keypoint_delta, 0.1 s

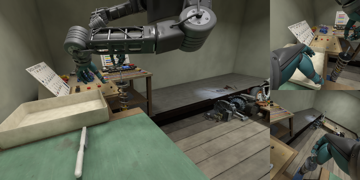R -118 111 792, -15 98 14, 89 7 46, 11, tips 14 31 124, 24 56 125, 6 59 126, -10 43 56. L -193 150 578, 30 87 39, 79 0 -61, 91, tips 15 6 124, 21 -99 125, 4 -100 125, -13 -99 121. Base. Camera 1182, -2 35 94, 100 7 0

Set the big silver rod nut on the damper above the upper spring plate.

R501501499533506479509503474t500513496i499495498m500491496r500500500 L500500500t500500500i500500500m500500500r500500500 B500500500
